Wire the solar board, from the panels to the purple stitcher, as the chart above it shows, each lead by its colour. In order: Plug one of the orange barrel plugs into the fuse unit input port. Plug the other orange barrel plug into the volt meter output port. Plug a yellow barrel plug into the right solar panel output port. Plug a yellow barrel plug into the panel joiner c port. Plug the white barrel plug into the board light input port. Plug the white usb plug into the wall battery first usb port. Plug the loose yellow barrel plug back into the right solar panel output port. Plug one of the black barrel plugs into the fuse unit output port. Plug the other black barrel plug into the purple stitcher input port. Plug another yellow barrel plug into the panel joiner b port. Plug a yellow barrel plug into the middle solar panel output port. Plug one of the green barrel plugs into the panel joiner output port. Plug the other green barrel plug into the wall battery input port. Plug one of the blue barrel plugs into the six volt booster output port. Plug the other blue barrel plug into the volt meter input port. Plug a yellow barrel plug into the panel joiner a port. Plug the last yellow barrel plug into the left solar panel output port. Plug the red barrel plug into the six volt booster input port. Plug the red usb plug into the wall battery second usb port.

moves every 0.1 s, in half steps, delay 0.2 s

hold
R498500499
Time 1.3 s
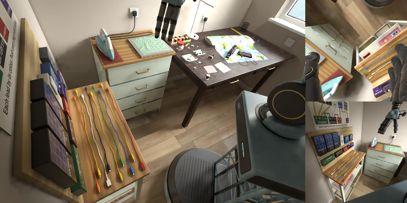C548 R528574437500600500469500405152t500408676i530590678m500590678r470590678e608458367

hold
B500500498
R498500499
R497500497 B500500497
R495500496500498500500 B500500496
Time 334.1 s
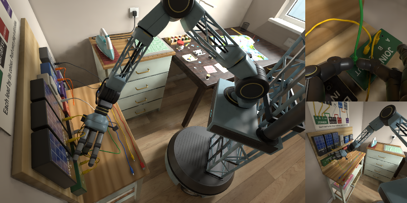C548 R443664315471551419534427441004t500483659i530594677m500510661r470594676e528544417

Rt500514492m500478486
Rt500514491i500500499m500478485r500501500
R500500500t500510493i500508496m500485489r500508496
Rt500501497i500520488m500498495r500520489
R500502500t500495500i500522486m500508499r500522486
R501504498t500494500i500520486m500510499r500520486
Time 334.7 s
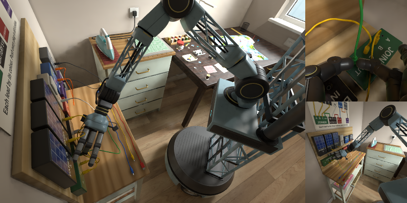C548 R443664315471551419534427441004t500483658i530603672m500510661r470602673e528544417

R502506494i500513490m500510501r500513490
R502508491t500497500i500508494m500505500
R501508493t500499500m500501500r500504497
R501506496
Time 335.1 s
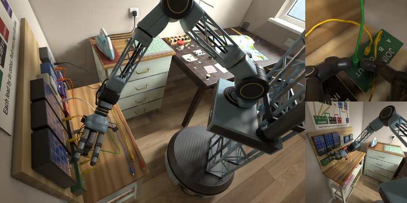C548 R443666315471551419534427441018t500478658i530622659m500520660r470622659e527545417

Rr500501499
hold
hold
Rt500504500m500497500
Rt500505500m500495500
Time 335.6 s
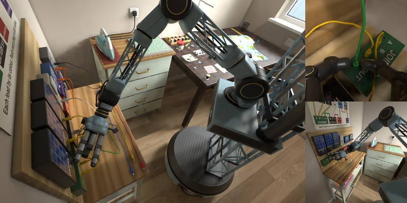C548 R443667314471551419534427441019t500478658i530625657m500520660r470624657e526546416

Rt500505500
Rt500504500m500495500
Rt500504500m500495500
Rt500501499m500497499r500500501
Rt500507496i500497503m500488494r500496504
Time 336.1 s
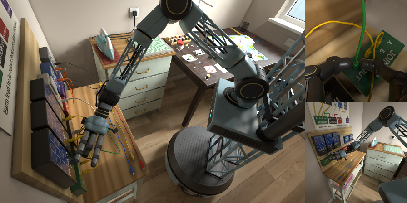C548 R443667314471551419534427441010t500482658i530625657m500515660r470624657e526546416

Rt500512492i500493506m500480488r500493506
R498500499t500513492i500491508m500479487r500493506
R498500499t500513492i500492506m500479487r500492506
R495500496t500513493i500492506r500492506
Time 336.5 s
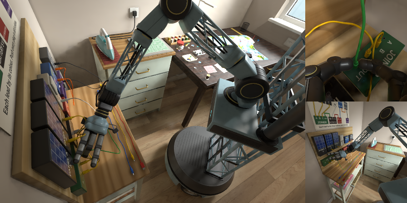C548 R443667314471551419534427441006t500484657i530620661m500513660r470620661e526546416

R492500493i500493505r500492506
R490500494r500492505
R487500491r500492505
R487502491i500501499r500492505
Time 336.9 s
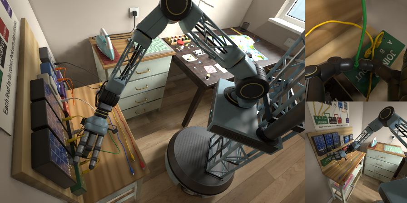C548 R443667313471551419534427441005t500484657i530608671m500513659r470611668e526546416

Rr500492505
R493500496
R497498500e502500504
R500498503
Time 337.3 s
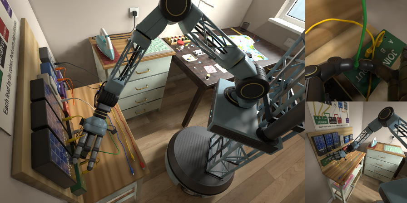C548 R442667313471551419534427441005t500485656i530603673m500513659r470601674e526547415

R503498503
R503498503
hold
hold
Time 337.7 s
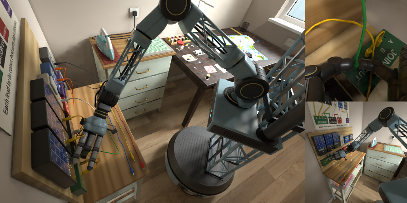C548 R442667313471551419534427441005t500484657i530603674m500513659r470599675e526547416

Rr500501499
R502500501t500508495i500510494m500485491r500507496
Rt500500499i500517488m500497497r500514491
Rt500494501i500515489m500506500r500516490
Rt500493501i500515487m500507500r500515489
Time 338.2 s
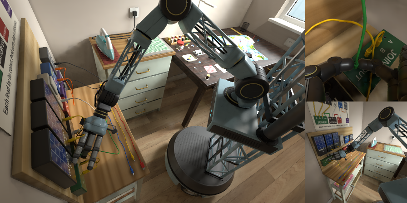C548 R442667313471551419534427441006t500484657i530606672m500513660r470603673e526547416

Rt500494501m500507501r500512490
Rr500505495
Rt500499500m500501500
Rr500505496
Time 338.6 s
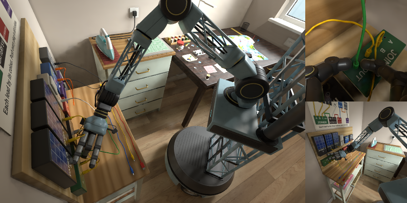C548 R442667313471551419534427441019t500478658i530623658m500520660r470617663e526547416

R498498499i500501500
R500498500i500500501
R505498504i500500501r500505495
R512498508
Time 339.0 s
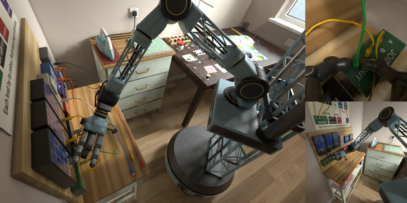C548 R442666313471551419534427441020t500477658i530626656m500520660r470621661e526546416

R522496514r500503497
R533494523i500501499r500505496
R546492532
R560494534r500504496e529478543
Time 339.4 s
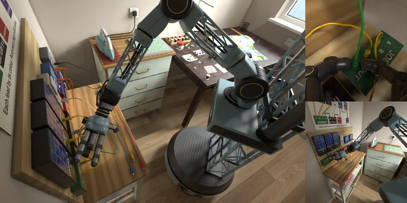C548 R446666315471551419534427441020t500477658i530623658m500520660r470621661e528544419

R569494536r500501499e533476547
R572492539e536474544
R572492539
R566494537
